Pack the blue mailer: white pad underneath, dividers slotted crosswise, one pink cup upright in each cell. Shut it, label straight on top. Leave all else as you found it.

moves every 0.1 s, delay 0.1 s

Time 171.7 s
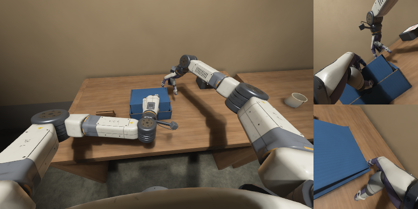C549 R517630391498595469430521568096t515488623i524606624m506606626r490540566l479539559e577576320 L496618350504582557494557418033t515486624i515419625m506456574r490460566l478461560e409587300

Re502497500 L500503498485500501500m501500501
L500503498487500501500
L500503499491500501500
L500503499494500501500i501503501
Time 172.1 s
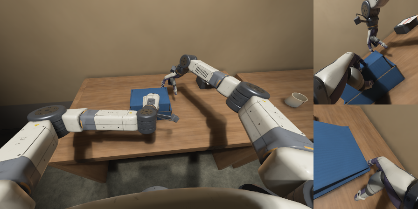C549 R517630391498595469430521568096t515488623i524606624m506606626r490540566l479539559e577575320 L496619349503591541494541409035t515486624i515418625m507456575r490460566l478461560e409584301

Ri500499500 L500502500i501504501
hold
hold
Li500504500
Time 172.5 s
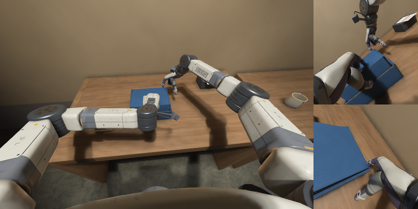C549 R517630391498595469430521568096t515488623i524604625m506606626r490540566l479539559e577575321 L496619349503592539494539408034t515487624i515420626m507456575r490460566l478461560e410584301

hold
Ri501501499
hold
Ri501502499 Li500503499
hold
R500500500t500508502i500501500m500495500
R500493503t500517502i500501500m500488500 L500503499499500500500
R500485507501500501500i500499500m500489500 L500505498497500500500
R507476512504501502500t500511500i500499500m500489500 L500509498493500500500
